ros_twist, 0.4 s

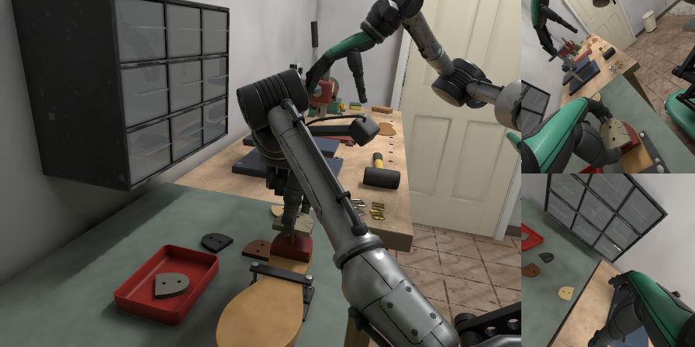R 463 -229 275, 0 0 -100, 100 0 0, 96, tips 15 -12 123, 21 106 124, 4 106 125, -13 107 122, -28 104 102. L 460 97 135, 0 -1 -100, -1 100 -1, 51, tips 15 -13 124, 24 -80 125, 6 -79 125, -10 -40 61, -21 -40 55. Base. Camera 356 589 400, 29 -88 -36, -94 -33 5

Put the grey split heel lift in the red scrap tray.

right_twist: {linear: {x: 0.000, y: 0.000, z: 0.000}, angular: {x: 0.00, y: 0.00, z: 0.00}}
right_gripper: {position: 0.096}
right_thumb: {thumb_x: 0.000, thumb_y: 0.000, thumb_z: 0.000}
right_index: {index_x: 0.000, index_y: 0.000, index_z: 0.000}
right_middle: {middle_x: 0.000, middle_y: 0.000, middle_z: 0.000}
right_ring: {ring_x: 0.000, ring_y: 0.000, ring_z: 0.000}
right_little: {little_x: 0.000, little_y: 0.000, little_z: 0.000}
left_twist: {linear: {x: 0.121, y: 0.054, z: 0.042}, angular: {x: 0.00, y: 0.00, z: 0.28}}
left_gripper: {position: 0.036}
left_thumb: {thumb_x: 0.000, thumb_y: 0.000, thumb_z: 0.000}
left_index: {index_x: 0.000, index_y: 0.000, index_z: 0.000}
left_middle: {middle_x: 0.000, middle_y: 0.000, middle_z: 0.000}
left_ring: {ring_x: 0.000, ring_y: -0.002, ring_z: -0.010}
left_little: {little_x: -0.001, little_y: -0.002, little_z: -0.005}
cmd_vel: {linear: {x: 0.000, y: 0.000}, angular: {z: 0.000}}
